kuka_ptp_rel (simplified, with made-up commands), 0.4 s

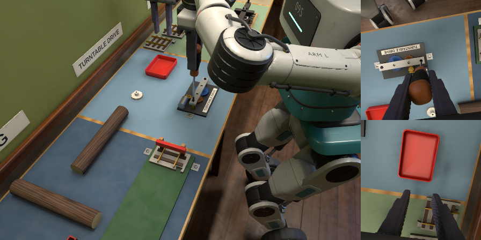R joints 85 53 -74 90 87 -102 -30, 500 -320 929, 0 0 -100, 92 -40 0, 40. L joints 102 10 -82 93 102 -99 -121, 400 -14 996, 0 0 -100, 42 91 0, 29. Torso joints 311. Base. Camera 450 640 1455, -1 -68 -73, -100 3 -2

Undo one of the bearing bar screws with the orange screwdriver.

R: PTP_REL {A1 0.02, A2 -0.02, A3 0.00, A4 -0.07, A5 0.01, A6 -0.02, A7 -0.05}
L: PTP_REL {A1 1.82, A2 0.44, A3 -2.57, A4 0.33, A5 1.60, A6 2.45, A7 40.46}
L: GRIP(0.1)
